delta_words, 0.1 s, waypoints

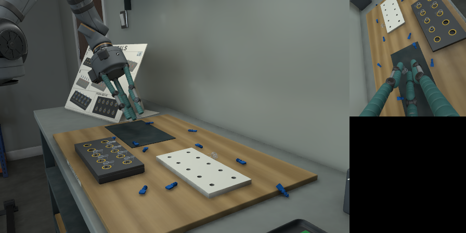R -126 200 835, 41 80 -43, -69 -4 -72, 27. Base. Camera 278, -1 25 97, 100 4 0

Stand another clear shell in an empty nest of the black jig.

R left 40 up 2 near 73 tipnear 29 ccw 23 tipleft 8 close 2
